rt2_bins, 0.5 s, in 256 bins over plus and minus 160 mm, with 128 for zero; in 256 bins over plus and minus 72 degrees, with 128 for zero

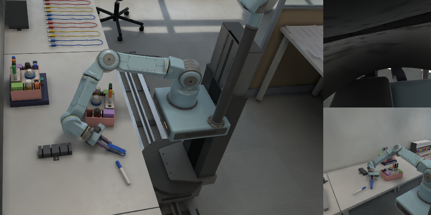R 498 230 30, -77 51 -39, -55 -83 0, 19. Base. Camera 774 1285 1313, -32 -67 -67, -95 28 16

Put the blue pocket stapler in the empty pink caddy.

0 131 118 168 145 95 136 253 128 128 128
